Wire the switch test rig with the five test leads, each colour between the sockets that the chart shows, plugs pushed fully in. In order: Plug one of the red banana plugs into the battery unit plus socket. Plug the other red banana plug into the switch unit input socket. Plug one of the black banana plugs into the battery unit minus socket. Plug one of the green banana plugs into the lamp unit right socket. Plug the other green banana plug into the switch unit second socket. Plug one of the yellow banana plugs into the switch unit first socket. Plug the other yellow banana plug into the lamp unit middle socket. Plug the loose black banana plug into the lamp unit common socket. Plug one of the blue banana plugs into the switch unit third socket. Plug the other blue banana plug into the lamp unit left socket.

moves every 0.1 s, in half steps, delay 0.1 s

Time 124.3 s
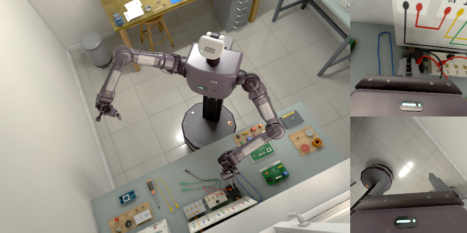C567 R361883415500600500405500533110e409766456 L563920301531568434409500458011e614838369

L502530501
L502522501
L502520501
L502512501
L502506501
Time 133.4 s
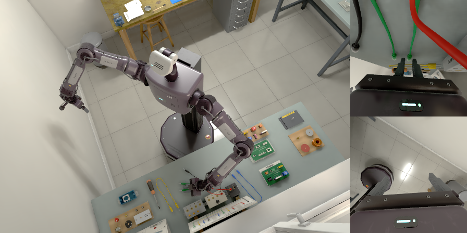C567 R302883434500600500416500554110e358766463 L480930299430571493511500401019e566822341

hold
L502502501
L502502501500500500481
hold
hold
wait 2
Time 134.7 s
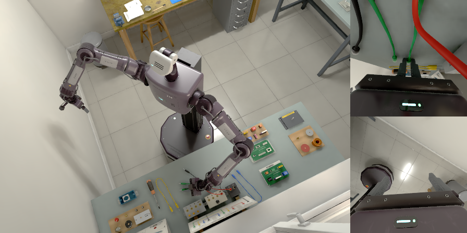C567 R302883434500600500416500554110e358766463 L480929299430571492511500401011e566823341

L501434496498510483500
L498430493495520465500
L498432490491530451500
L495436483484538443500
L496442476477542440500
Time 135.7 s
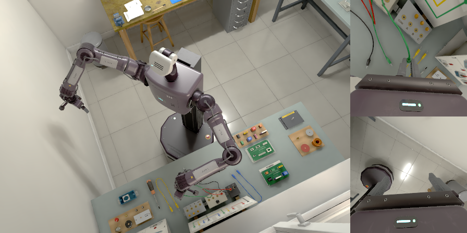C567 R302883434500600500416500554110e358766463 L479901287498597477447480417011e549810327

L508488452460542442500e399470469
L518494450462538438500e382460474
L523502446465530441500e382478484
L527522445473518454500e404512497
L526544449483506470500
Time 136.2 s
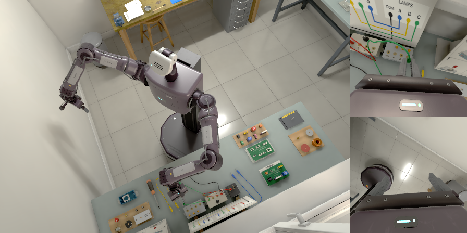C567 R301883435500600500416500554110e358766464 L482900273532575442416494446011e522804320

L521554465491502485500
L513550484e481542505
L505540497500500500500e492536504
L502528501e489526504
L502514501
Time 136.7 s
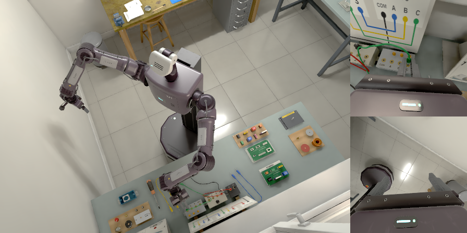C567 R302883434500600500416500553110e358766464 L485912266538568438415500447011e513813321

hold
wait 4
L504498501
hold
hold
L503500500
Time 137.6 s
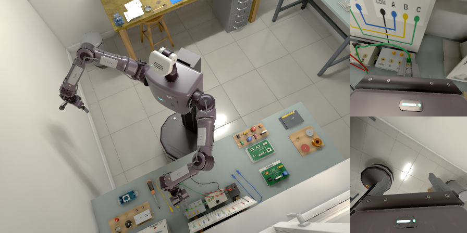C567 R302883435500600500416500554110e358766464 L486914266538569438415500447011e512814321

hold
hold
L503504500502500501500
L503508497503500503500
L505510497
L503508500
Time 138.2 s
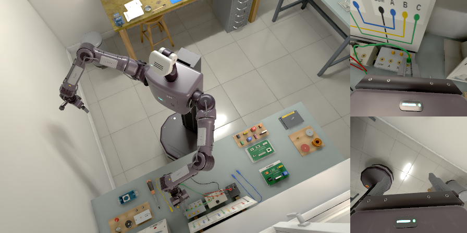C567 R302883435500600500416500554110e358766464 L486915265538570439415500447011e512814321

L502508501
L502510501
L503512503
L503514503
L504510498
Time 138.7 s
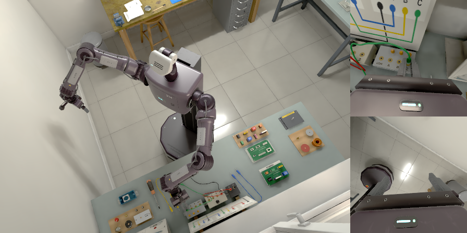C567 R302883435500600500416500554110e358766464 L486917266538569439415500447011e511816322

hold
L503504500502500501500
hold
hold
L502506501497500497500
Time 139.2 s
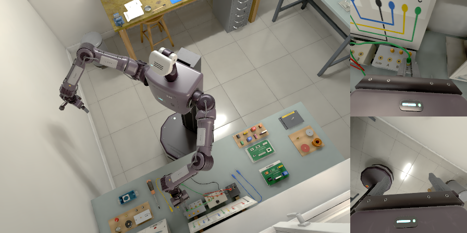C567 R302883435500600500416500554110e358766463 L486918266538570439415500447011e511816322

L503514503
L503520503496500499500
L504526501
L503528500
L504528498
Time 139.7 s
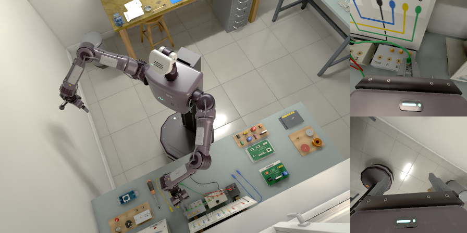C567 R302883435500600500416500554110e358766463 L486920266539567437415499447011e509819323

hold
hold
L504512501
L504506501
L504500501
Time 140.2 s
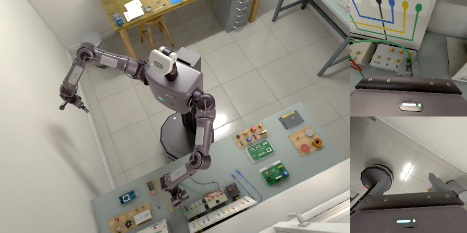C567 R302883435500600500416500554110e358766463 L486921265539567437415500447011e508820323

L503498500
hold
hold
L502498501502500501510
L502498501500500500508
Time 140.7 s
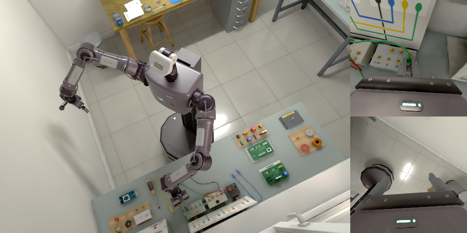C567 R302883435500600500416500554110e358766464 L486921265538568438415500447011e509819323

L502498501500500500500
hold
hold
hold
L498492509
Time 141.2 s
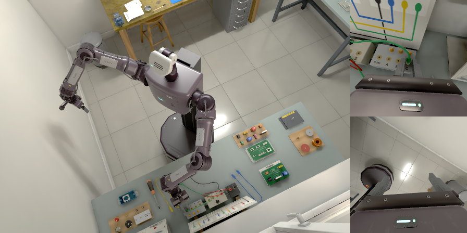C567 R302883435500600500416500554110e358766464 L486920265539568438415500447019e509818323

L490482522
L480470538502500501511
L471460551500502503500
L469454557507498516500
L469454554522492539500
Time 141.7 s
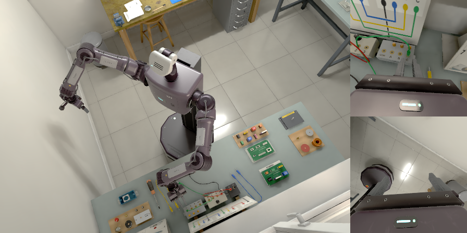C567 R302883435500600500416500554110e358766464 L480913275536570438414498448019e509815322

L480458550535488555500
L495464550544484559500
L511474547552482560500
L523486545554484560500
L532496544556484558500
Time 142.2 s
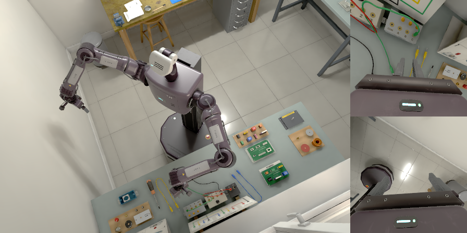C567 R302883435500600500416500554110e358766464 L477904288500596474429481432028e539806323

L534502543556484558500
L534510541556484558500
L534522538557482557500
L526534531552484550500
L515546525544488538500
